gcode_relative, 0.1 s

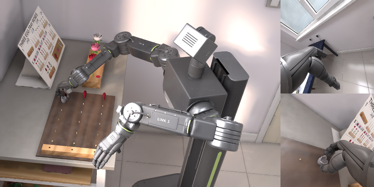R 540 -409 45, 0 0 -100, 68 -73 0, 34, tips 13 16 105, 20 63 106, 5 62 106, -8 34 55, -18 33 50. L 484 272 352, 0 0 -100, -94 -34 0, 81, tips 13 10 103, 18 -89 104, 3 -90 105, -11 -90 102, -24 -88 86. Base. Camera 726 1116 1402, -28 -71 -65, -95 29 10

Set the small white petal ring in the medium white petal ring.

G4 P0
